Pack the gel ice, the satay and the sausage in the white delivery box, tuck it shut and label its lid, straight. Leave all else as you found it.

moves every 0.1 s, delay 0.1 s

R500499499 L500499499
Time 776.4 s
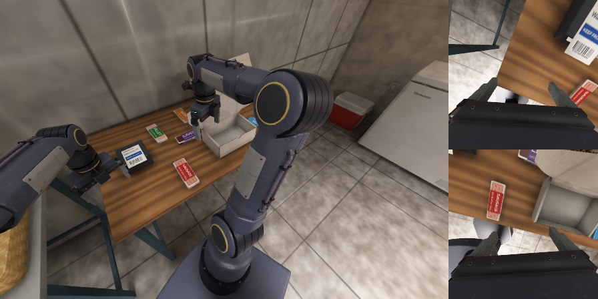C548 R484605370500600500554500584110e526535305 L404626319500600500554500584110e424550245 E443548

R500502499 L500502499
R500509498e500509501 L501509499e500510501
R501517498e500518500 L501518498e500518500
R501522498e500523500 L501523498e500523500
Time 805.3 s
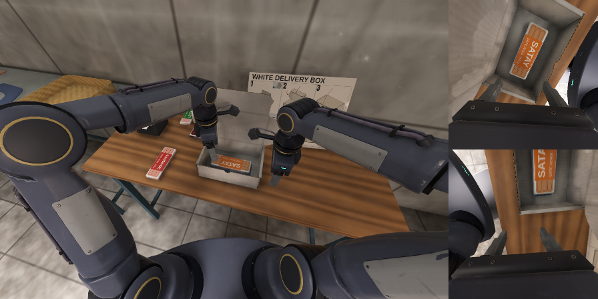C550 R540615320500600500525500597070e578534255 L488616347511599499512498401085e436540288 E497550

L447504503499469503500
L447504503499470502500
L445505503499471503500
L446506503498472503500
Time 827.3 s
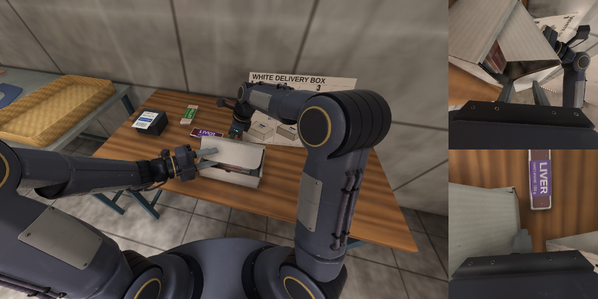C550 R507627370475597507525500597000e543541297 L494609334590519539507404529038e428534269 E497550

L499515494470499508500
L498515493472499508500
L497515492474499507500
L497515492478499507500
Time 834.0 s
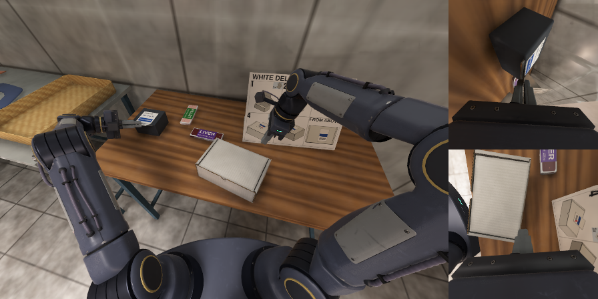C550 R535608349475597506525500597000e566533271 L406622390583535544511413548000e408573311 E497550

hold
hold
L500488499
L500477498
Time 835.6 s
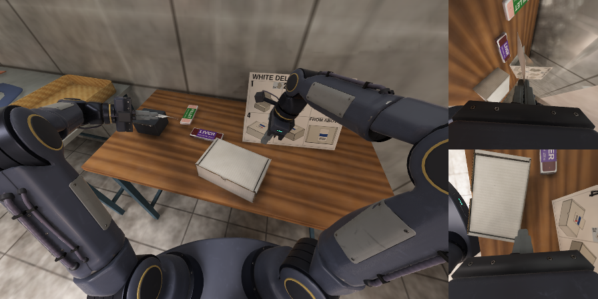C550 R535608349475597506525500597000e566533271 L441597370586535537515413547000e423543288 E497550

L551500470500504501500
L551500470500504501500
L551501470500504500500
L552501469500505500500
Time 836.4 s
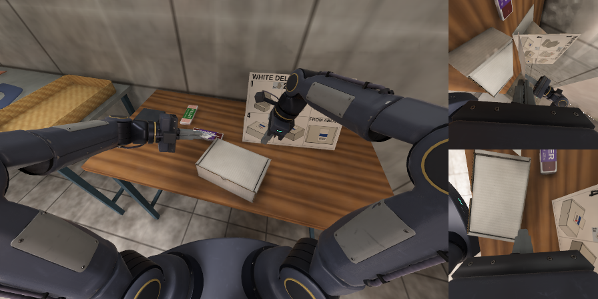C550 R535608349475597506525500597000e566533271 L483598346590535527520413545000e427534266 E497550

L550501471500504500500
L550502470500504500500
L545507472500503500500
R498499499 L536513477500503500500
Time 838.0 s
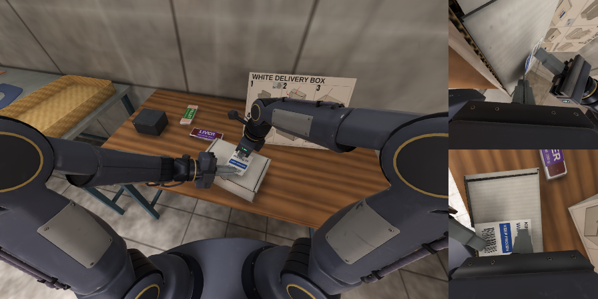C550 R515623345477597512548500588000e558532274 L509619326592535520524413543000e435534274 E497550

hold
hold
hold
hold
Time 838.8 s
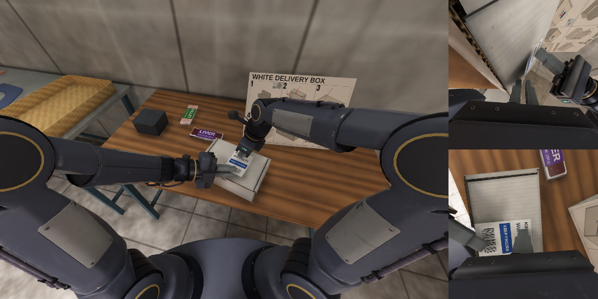C550 R515622345477597513548500588000e559532274 L509619326592535520524413544008e435534275 E497550

hold
R500505500 L496498493
R500503499 L491495486500500500540
R499496498 L483490479500500500540
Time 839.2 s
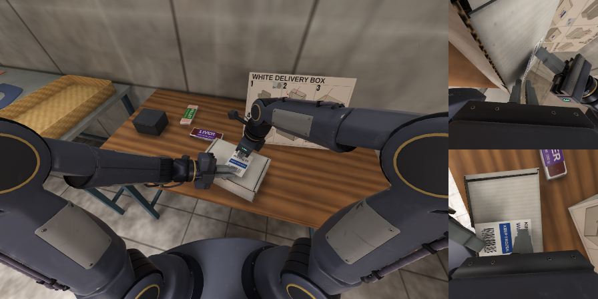C550 R515622345477597512548500588000e558532274 L508619324592535520524413544008e434534274 E497550

R497490494 L476486479500500500540
R490491483 L464482491500500500540
R486498473 L454480507500500500538
R489507479 L448481518
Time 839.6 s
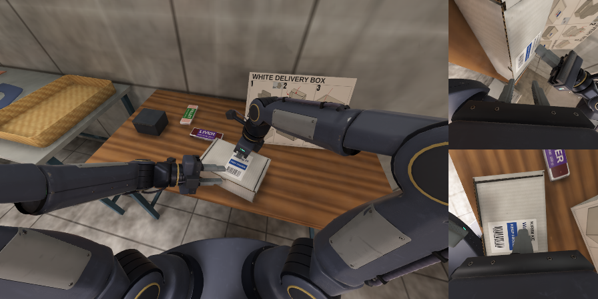C550 R513620341477597512548500588000e560532272 L497613319592535520524413544044e425533260 E497550

R495512490e496499498 L447481520
R499509497e494499501 L447482521
R500502499 L450483519
R500496498 L457485517
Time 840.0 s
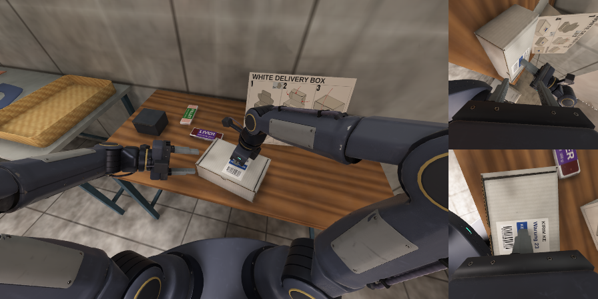C550 R511623337477597513548500588000e560531270 L475605327591535520524413544060e422534255 E497550

R498489494 L468489513
R491490483 L482493507
R486498473
R488508477
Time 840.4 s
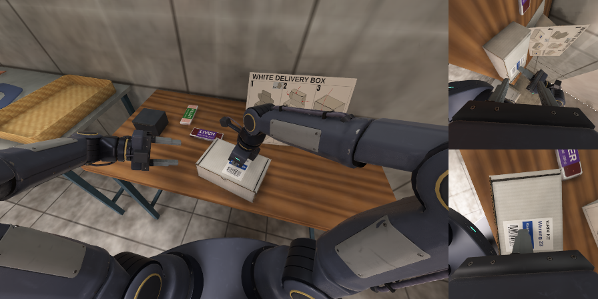C550 R508620333477597512548500588000e562531267 L464601331591535520524413544060e422534258 E497550

R495513490
R500510498
R501503499
R500495498
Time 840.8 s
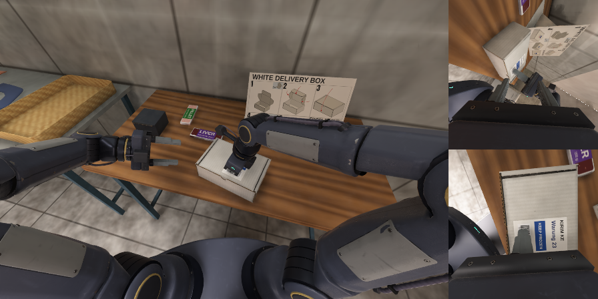C550 R506623329477597513548500588000e562531266 L464601332592535520524413544060e422534258 E497550

R500485496
R502472496
R507464494500500500540
R518463488500500500540
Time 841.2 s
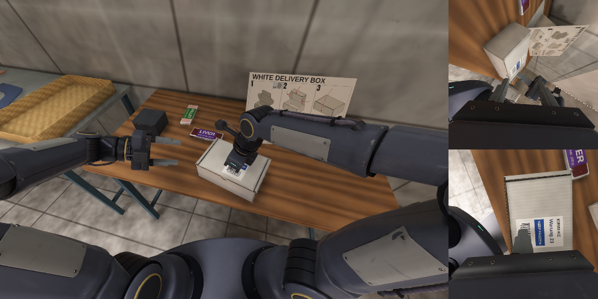C550 R506616328477597512548500588000e565531264 L464601331592535520524413544060e422534258 E497550

R530464480500500500540
R538467474500500500540
R538471473500500500540
R532477478500500500540
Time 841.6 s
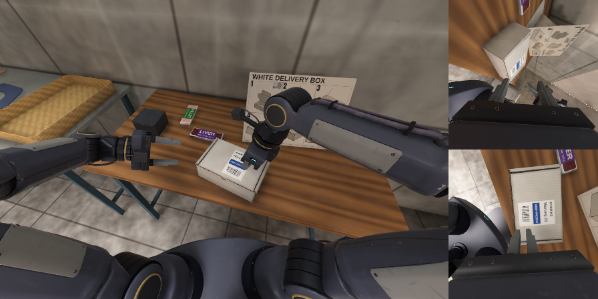C550 R518601320477597513548500588019e581535255 L464601331592535520524413544060e422534258 E497550

R523484484500500500534
R512492491
R505497495
hold
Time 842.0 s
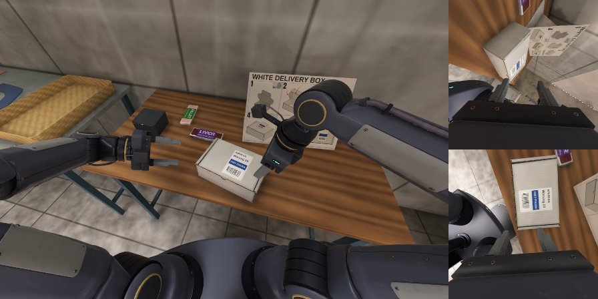C550 R526596314476596513548500588060e592542249 L464601332591535520524413544060e422534258 E497550

hold
hold
hold
hold
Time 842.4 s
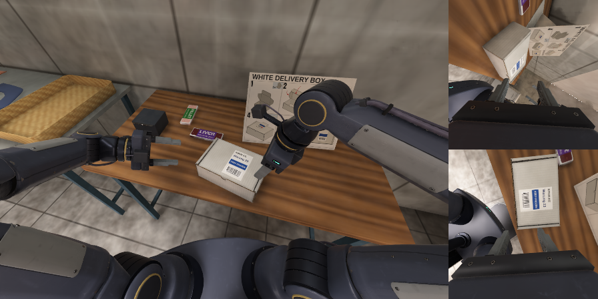C550 R526596314477596513548500588060e592542249 L464601331591535520524413544060e422534258 E497550

hold
hold
hold
hold
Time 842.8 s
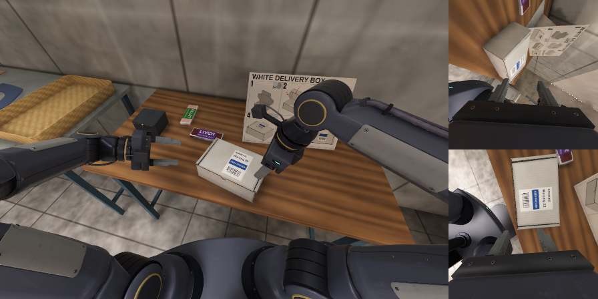C550 R526596314477596513548500588060e592542249 L464601331591535520524413544060e422534258 E497550

done
